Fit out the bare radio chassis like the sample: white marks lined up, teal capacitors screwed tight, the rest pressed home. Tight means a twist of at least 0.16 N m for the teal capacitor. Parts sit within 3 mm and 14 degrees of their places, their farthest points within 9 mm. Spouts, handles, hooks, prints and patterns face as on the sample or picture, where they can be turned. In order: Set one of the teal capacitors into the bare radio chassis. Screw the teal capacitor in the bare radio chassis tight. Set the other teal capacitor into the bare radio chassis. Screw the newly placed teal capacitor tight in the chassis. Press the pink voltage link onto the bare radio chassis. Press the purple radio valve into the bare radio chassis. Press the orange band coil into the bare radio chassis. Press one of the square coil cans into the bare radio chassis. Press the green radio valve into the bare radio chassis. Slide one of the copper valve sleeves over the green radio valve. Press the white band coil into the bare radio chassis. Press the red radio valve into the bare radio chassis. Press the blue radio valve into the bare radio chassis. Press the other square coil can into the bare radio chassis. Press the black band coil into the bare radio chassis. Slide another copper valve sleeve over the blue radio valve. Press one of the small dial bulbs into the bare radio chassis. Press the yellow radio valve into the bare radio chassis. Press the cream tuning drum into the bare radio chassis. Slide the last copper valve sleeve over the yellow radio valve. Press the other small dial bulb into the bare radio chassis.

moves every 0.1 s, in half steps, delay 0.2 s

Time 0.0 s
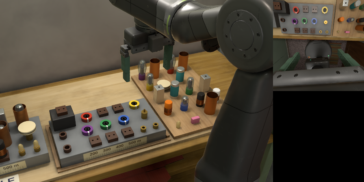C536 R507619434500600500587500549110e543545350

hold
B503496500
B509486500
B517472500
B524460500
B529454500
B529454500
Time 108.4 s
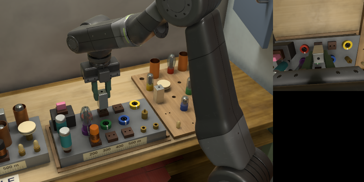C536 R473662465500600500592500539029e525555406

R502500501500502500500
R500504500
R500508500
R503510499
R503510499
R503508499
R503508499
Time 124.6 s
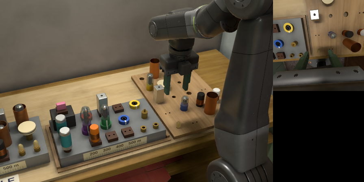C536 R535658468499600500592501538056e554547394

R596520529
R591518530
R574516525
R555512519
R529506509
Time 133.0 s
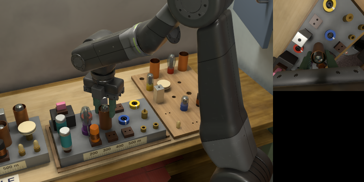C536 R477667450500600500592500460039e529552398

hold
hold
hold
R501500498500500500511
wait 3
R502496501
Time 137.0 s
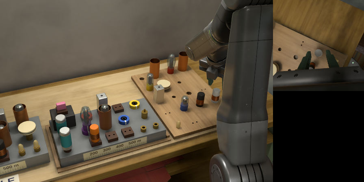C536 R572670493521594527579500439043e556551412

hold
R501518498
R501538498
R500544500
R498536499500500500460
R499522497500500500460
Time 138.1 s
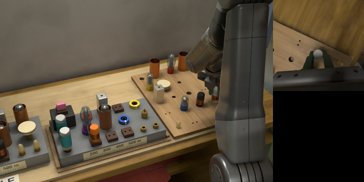C536 R572679493521594527579500439025e555554419

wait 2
R501484498
R499464497
R495440496
R488422492
R469416478
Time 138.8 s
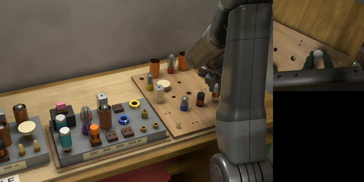C536 R572676493521594528579500439024e555552416

R449424463
R429444453
R416466447
R409486441
R408496440
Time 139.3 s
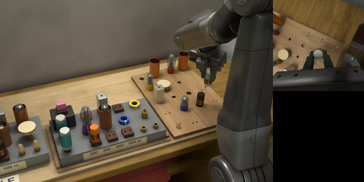C536 R559656485521594528579500439024e556547397

R408502440
R408504440
R408504440
R408504440
R407506442
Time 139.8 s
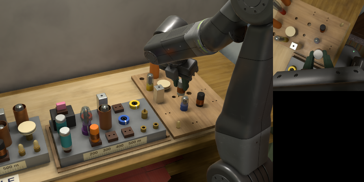C536 R534655469521594528579500439024e555546387

R407506442
R407506442
R408506440
R408506440
R407506442
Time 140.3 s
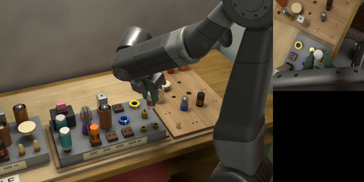C536 R512656455521594528579500439024e551546386

R409510443
R412518446
R433532458
R458540474
R483532488
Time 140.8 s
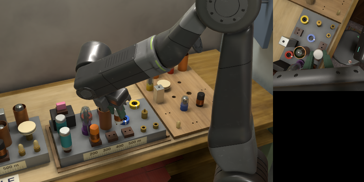C536 R486659438521594528579500439024e539548386

R497518497
hold
hold
hold
hold
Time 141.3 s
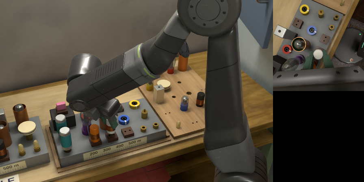C536 R482664436521594527579500439024e532550387

hold
hold
R504500501
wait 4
R500502500
R500506500
R502510501
R503510499
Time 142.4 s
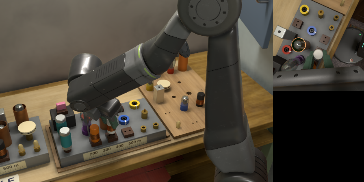C536 R482665436521594527579500439024e531550387

R502510501
R500510500
R502512501
R502512501
R502510501
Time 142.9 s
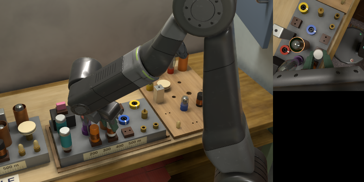C536 R482668436521594527579500439024e529551388

R502512501
R502518501
R502522501
R502528501
R502532501
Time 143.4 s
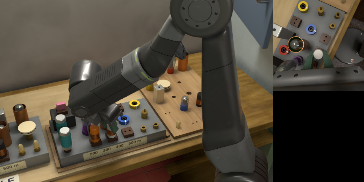C536 R482669436521594528579500439024e528551388

R499500502
hold
hold
R500502500
hold
hold
R500500500
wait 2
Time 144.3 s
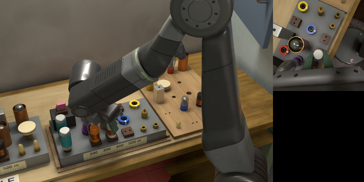C536 R482669436521594528579500439024e529551388

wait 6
R502500501500500500511
hold
hold
hold
hold
hold
R503488499
R503468499
R503442503497504501500
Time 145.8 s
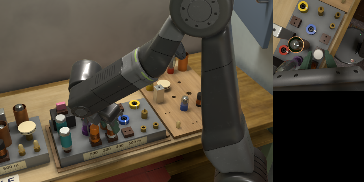C536 R482669436521594528579500439035e529551388

R505418510497512503500
R516412530497520503500
R530426553494524505500
R540452575494526505516
R546476588496528505500
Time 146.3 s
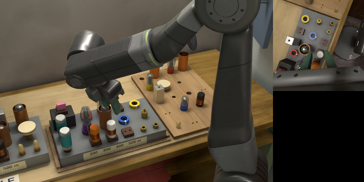C536 R484651440522595523572500431035e539548386

R547496592496530505500
R549506593496532507500
R549514593496534507500
R547516592496536507500
R545516591498536508500
